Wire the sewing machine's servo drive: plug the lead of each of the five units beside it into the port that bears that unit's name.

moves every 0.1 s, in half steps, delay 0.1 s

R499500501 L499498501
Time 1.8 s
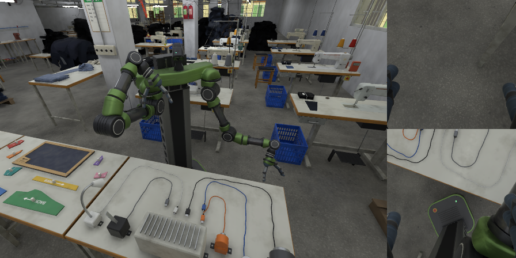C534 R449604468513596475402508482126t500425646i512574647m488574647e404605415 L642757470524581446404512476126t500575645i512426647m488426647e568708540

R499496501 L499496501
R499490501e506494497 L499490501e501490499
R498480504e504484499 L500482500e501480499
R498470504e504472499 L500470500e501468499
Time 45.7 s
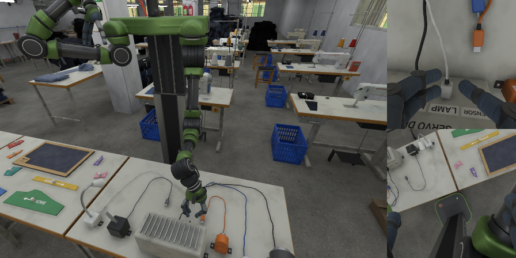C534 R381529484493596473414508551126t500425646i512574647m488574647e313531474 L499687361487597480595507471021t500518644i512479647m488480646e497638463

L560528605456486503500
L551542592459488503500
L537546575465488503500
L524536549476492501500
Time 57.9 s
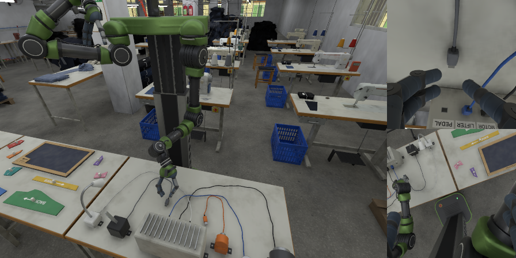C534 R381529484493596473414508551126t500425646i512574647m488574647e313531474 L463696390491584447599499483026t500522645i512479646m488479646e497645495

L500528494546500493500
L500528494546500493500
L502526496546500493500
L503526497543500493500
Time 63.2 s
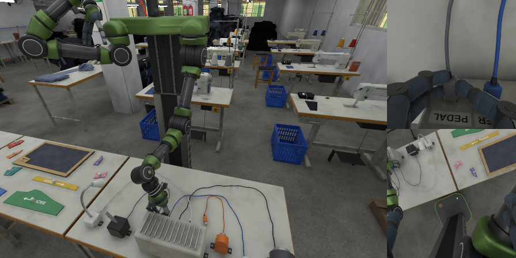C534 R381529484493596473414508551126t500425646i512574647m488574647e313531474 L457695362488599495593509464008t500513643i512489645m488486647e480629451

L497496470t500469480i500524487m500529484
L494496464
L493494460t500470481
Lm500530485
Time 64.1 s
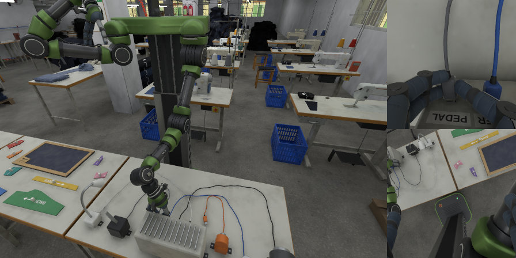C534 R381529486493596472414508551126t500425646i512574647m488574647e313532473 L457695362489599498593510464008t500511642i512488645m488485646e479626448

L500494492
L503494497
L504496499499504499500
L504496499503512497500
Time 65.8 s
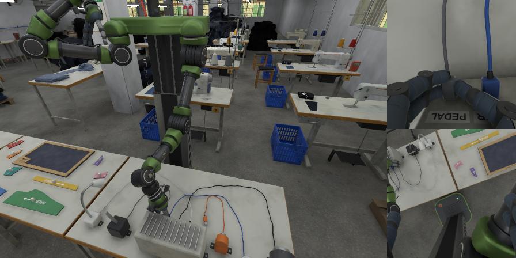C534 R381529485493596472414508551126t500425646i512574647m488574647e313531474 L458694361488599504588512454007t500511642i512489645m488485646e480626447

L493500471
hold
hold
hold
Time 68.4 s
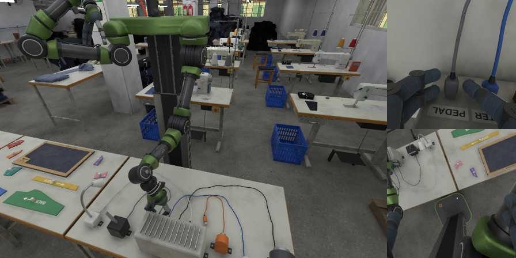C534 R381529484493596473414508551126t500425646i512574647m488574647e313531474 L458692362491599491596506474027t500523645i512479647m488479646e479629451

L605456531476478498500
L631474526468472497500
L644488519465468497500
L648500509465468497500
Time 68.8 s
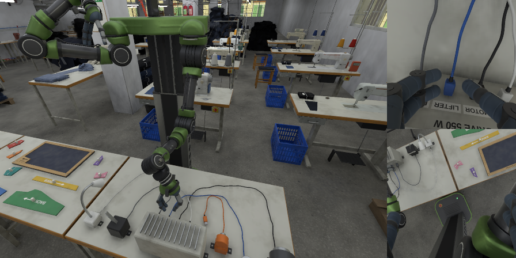C534 R381529484493596473414508551126t500425646i512574647m488574647e313531474 L474686366494597478599503484026t500522645i512479647m488479646e486636461

L647510502465468497500
L644520499465468497500
L639528499465468495500
L617538506468472495500
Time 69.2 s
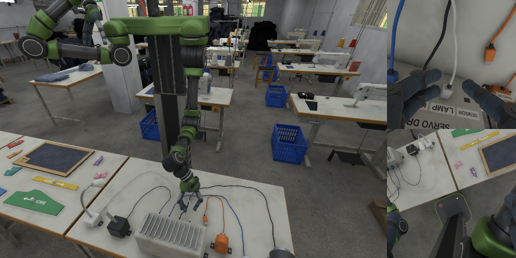C534 R381529484493596473414508551126t500425646i512574647m488574647e313531474 L497688366500592460600500502026t500522645i512479647m488479646e494641472

L592544510472476496500
L556536513
hold
hold
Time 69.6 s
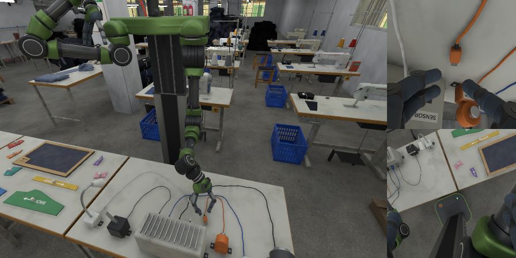C534 R381529484493596473414508551126t500425646i512574647m488574647e313531474 L511694367507585448599500514026t500522645i512479647m488479646e498643479

L504502502
hold
hold
L503508497513498502500
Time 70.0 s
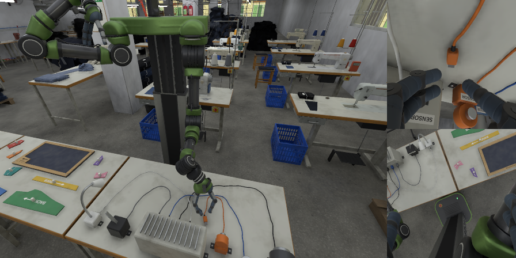C534 R381529484493596473414508551126t500425646i512574647m488574647e313531474 L511694367508585447599500514026t500522645i512479647m488479646e498643480

L503516492525498504500
L503524489535498505500
L502528490539500507500
L503528492542500507500
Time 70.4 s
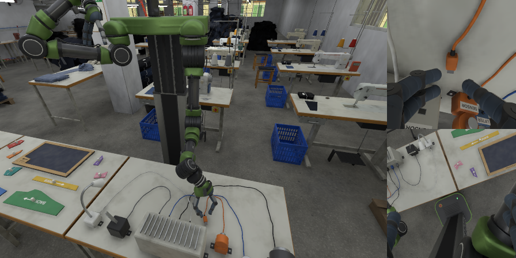C534 R381529484493596473414508551126t500425646i512574647m488574647e313531474 L512697366507591458599499515026t500522645i512479647m488479646e498641474

L503528494542500507500
L503528497541500506500
L501530499538500506500
L503528500528500504500
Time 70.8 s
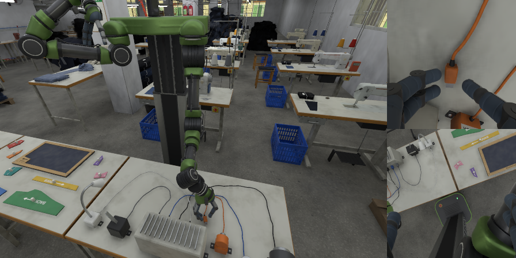C534 R381529484493596473414508551126t500425646i512574647m488574647e313531474 L512702365503598480599500515026t500522645i512479647m488479646e498637461

L501526501
L501520501507500502500
L501510501
hold
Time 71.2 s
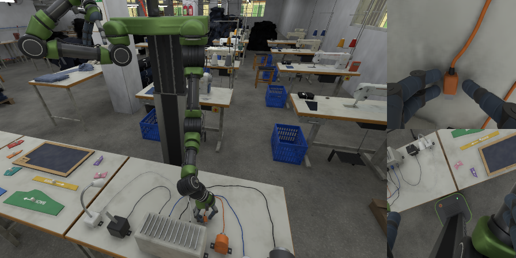C534 R381529483493596473414508551126t500425646i512574647m488574647e313531474 L512707365502599490599500515026t500522645i512479647m488479646e498633453

Lt500496500i500504500m500504500
Lt500495500i500505500
Lt500495500i500505500m500504500
Lt500495500i500505500m500505500
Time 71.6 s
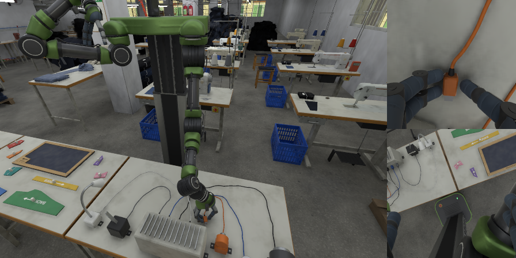C534 R381529484493596473414508551126t500425646i512574647m488574647e313531474 L512707365502599490599500515019t500519645i512482647m488482646e498632453

L501500501t500495500i500505500
Lt500500499i500501500m500502500
Lt500487494i500510496m500510496
Lt500473485i500521490m500520490
Lt500465477i500529484m500528485
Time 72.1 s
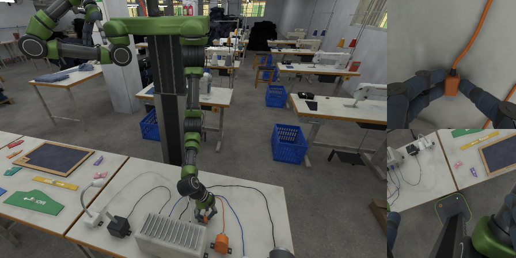C534 R381529484493596473414508551126t500425646i512574647m488574647e313531474 L512707365502599490599500515015t500516645i512485647m488485647e498632453

Lt500467479i500528485
Lt500468480
Lt500469481i500529485
hold
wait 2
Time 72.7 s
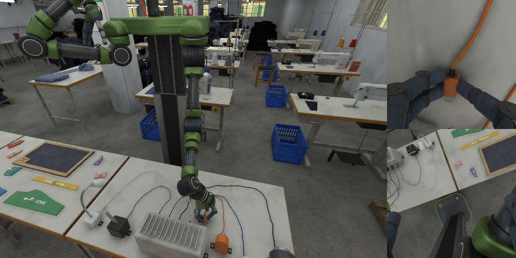C534 R381529484493596473414508551126t500425646i512574647m488574647e313531474 L512707365502599490599500515011t500513643i512485646m488485646e498632453

hold
L500478503499502501500
L501456504500508503500
L501438504500520506500
L500432506501530507500
L495442494501540510500
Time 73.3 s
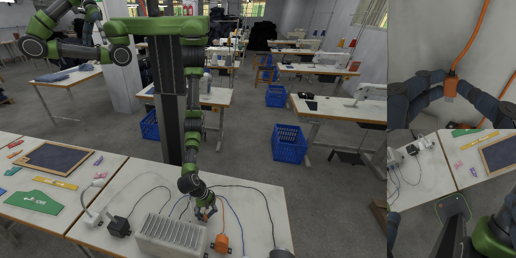C534 R381529484493596473414508551126t500425646i512574647m488574647e313531474 L512702365500599490599501511011t500513643i512485646m488485646e498634455

L489458480501544510500
L484476460501544510500
L482490443501542510500
L482498437500532508500
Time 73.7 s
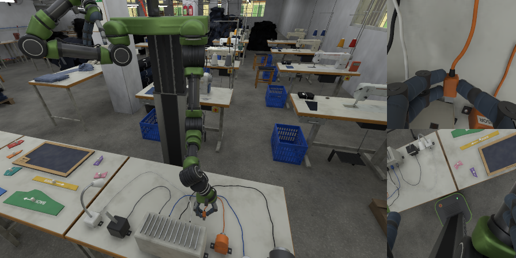C534 R381529484493596473414508551126t500425646i512574647m488574647e313531474 L510695363493599491599506489011t500513643i512485646m488485646e499634456

L485502443500520506500t500470482i500529484m500528485
L490500460500510503500
hold
hold
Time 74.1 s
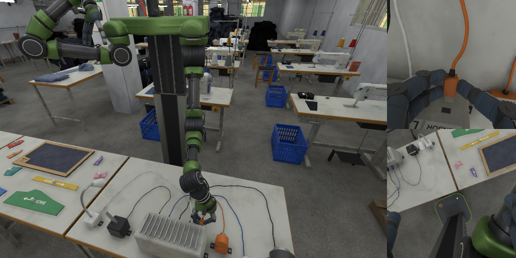C534 R381529483493596473414508551126t500425646i512574647m488574647e313531474 L507695354488599493596510475011t500513643i512485646m488485646e499630448

L500498500
hold
hold
L497498497
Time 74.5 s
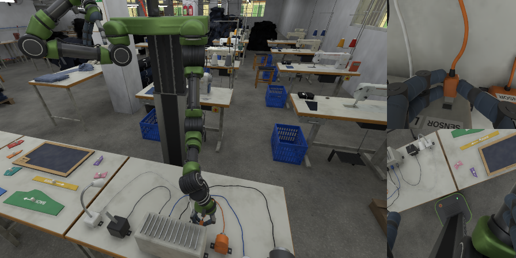C534 R381529484493596473414508551126t500425646i512574647m488574647e313531474 L507695353488599493596510474011t500513643i512485646m488485646e499629447

L495498494
L495496491
L497498491
L499498490
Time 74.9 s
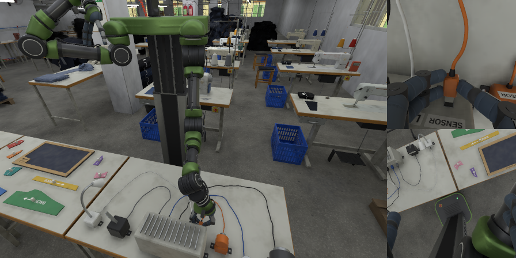C534 R381529484493596473414508551126t500425646i512574647m488574647e313531474 L506694351488599493596510474011t500513643i512485646m488485646e498628446

L498498489
L496498487
L495498483
L496498481
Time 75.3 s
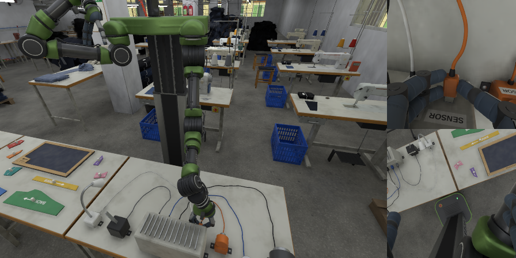C534 R381529484493596473414508551126t500425646i512574647m488574647e313531474 L506694349488599493596510474011t500513643i512485646m488485646e498627444

L494498479t500470484i500530484m500529485
L495498477
L492498474
L494498470
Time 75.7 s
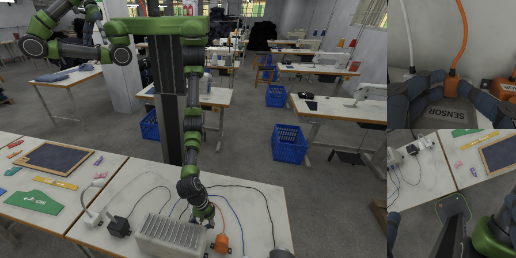C534 R381529484493596473414508551126t500425646i512574647m488574647e313531474 L505694348488599494596510474011t500514644i512486646m488485646e498624441

L493498469t500468479i500528485m500527486
hold
L493498471
hold
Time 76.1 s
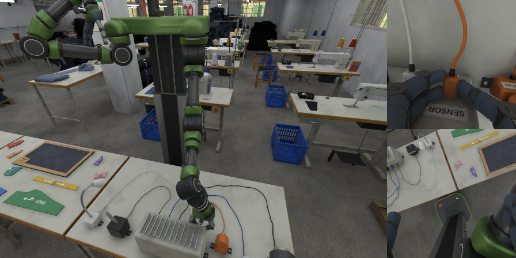C534 R381529485493596472414508550126t500425646i512574647m488574647e314532473 L505694347488599495596510474011t500513643i512485646m488485646e498622439

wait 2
L495498480
L498498489
L499498499
L501498504t500475487i500522490m500521491
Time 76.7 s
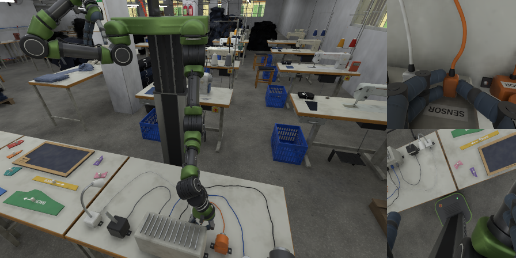C534 R381529485493596472414508551126t500425646i512574647m488574647e313532473 L505695347488599494596510473011t500513643i512485646m488485646e498623439

L500498506t500491496i500508497m500508497
Lt500501500i500499500m500499500
Lt500502500i500498500m500498500
Lt500502500i500497500m500496500
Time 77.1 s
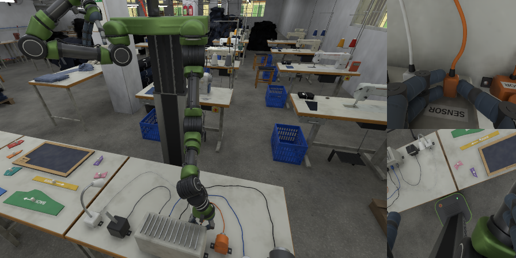C534 R381529483493596473414508551126t500425646i512574647m488574647e313532473 L505695347488599493596510474013t500515643i512484647m488484646e498625442

Lt500502500i500497500
hold
Lm500497501
hold
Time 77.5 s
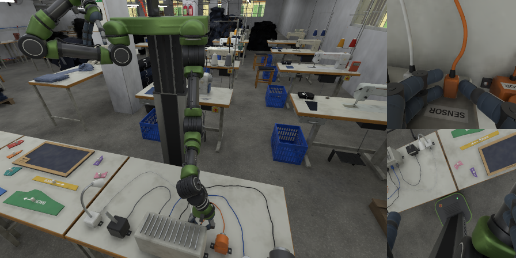C534 R381529484493596473414508551126t500425646i512574647m488574647e313531474 L505695348488599493596510474019t500517644i512481647m488482646e498625442

Lt500499500m500497501
Lm500497500
L501498501
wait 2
L504478513t500509501i500491500m500490500
L506458530496500501500t500519501i500483500m500479500
L512438557484498501500t500520502i500483500m500478500
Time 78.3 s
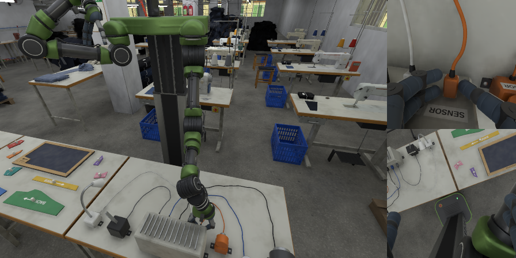C534 R381529484493596473414508551126t500425646i512574647m488574647e313531474 L505694348488599493596510474023t500518644i512479647m488478646e498625442

L515430584472498502500m500489500
L516428608465498503500t500507501m500498501
L516432622460498504500t500503500
L514442629459498503500
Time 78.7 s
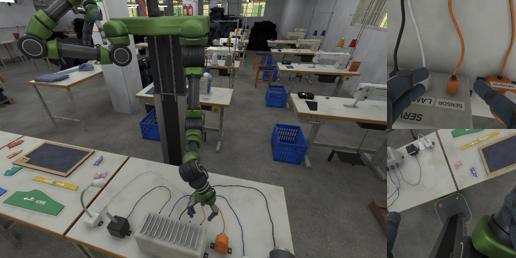C534 R381529483493596473414508551126t500425646i512574647m488574647e313531474 L507684358488597481596507474059t500537646i512463647m488460646e499636459

L511450629459498503500m500501500
L507458625462498503500
L506464615465500503500
L504472598470500503500
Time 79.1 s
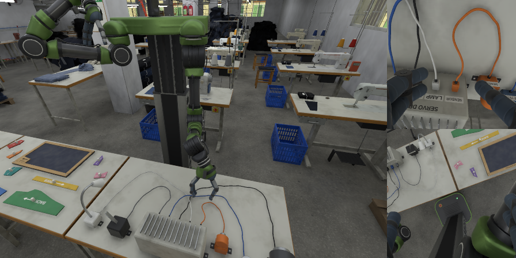C534 R381529484493596473414508551126t500425646i512574647m488574647e313531474 L509675377487591460597503474060t500539646i512463647m488462647e500644488

L503480577476500503500
L503488550
L502494526
L501498510497500500500
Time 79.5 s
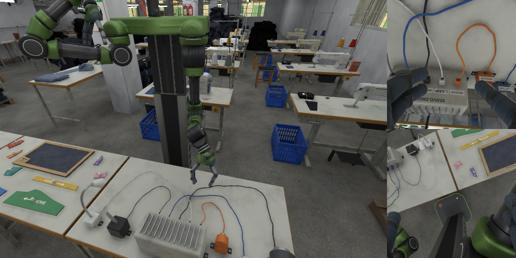C534 R381529484493596473414508551126t500425646i512574647m488574647e313531473 L509671390485584447597500474060t500539646i512463647m488462647e500644508

hold
hold
hold
hold
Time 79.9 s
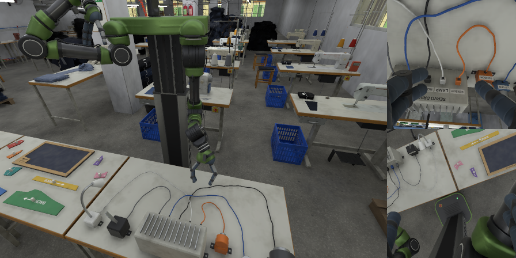C534 R381529483493596473414508551126t500425646i512574647m488574647e313532473 L509671391485583446597500474060t500539646i512463647m488462647e500644510

hold
hold
hold
hold
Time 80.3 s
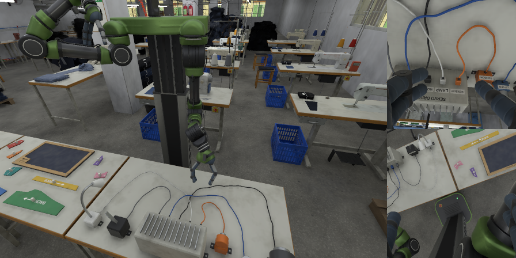C534 R381529484493596473414508551126t500425646i512574647m488574647e313531473 L509671391485583446597500474060t500539646i512463647m488462647e500644510

hold
hold
hold
hold
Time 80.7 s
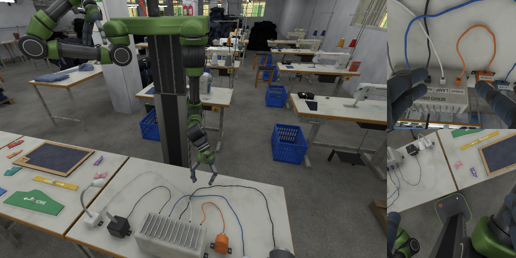C534 R381529484493596473414508551126t500425646i512574647m488574647e313532473 L509671391485583446597500474060t500539646i512463647m488462647e500644510

hold
hold
hold
hold
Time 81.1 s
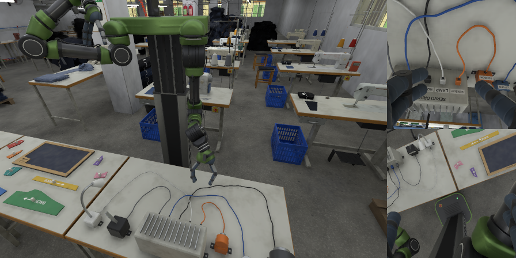C534 R381529484493596473414508551126t500425646i512574647m488574647e313531473 L509671391485583446597500474060t500539646i512463647m488462647e500644510

done
